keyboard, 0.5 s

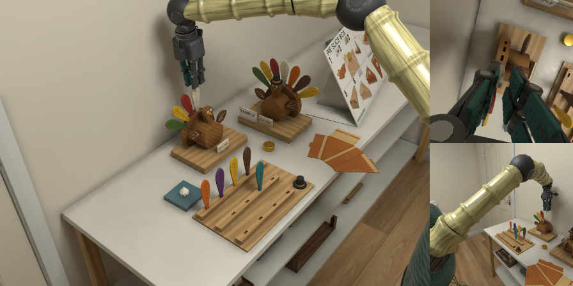R -94 712 1285, 8 99 8, 76 -1 -65, 16. Base. Camera 966, -3 60 80, 100 4 0

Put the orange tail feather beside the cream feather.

> d2 r29 s60
